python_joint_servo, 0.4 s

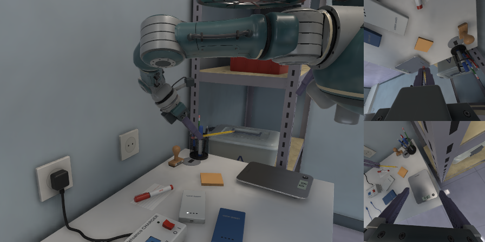R joints 75 36 -61 119 -98 89 59, 326 -38 293, 18 38 -90, 37 -88 -30, 80. L joints 81 89 -107 89 -44 58 -93, 299 323 171, 22 -61 -76, 94 34 0, 6. Torso joints 593. Camera -449 452 434, 96 -10 -28, -10 -99 2
right.servo_j([1.309, 0.626, -1.061, 2.082, -1.705, 1.555, 1.027])
right.gripper.move(0.080)
left.servo_j([1.421, 1.547, -1.869, 1.558, -0.770, 1.006, -1.616])
left.gripper.move(0.006)
torso.move(0.593)

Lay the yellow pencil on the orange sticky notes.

left.servo_j([1.288, 1.444, -1.924, 1.451, -0.645, 0.887, -1.786])
left.gripper.move(0.000)
